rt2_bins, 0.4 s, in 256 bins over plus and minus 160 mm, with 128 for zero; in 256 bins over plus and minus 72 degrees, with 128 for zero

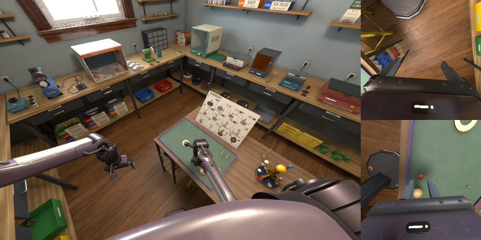R 415 -208 79, 0 0 -100, 71 -70 0, 35. L 458 235 139, 0 0 -100, 0 100 0, 110. Base. Camera 132 -19 854, 64 -17 -75, -26 -97 0

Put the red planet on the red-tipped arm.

0 128 128 116 128 128 128 174 128 128 128 128 128 128 0 128 128 128
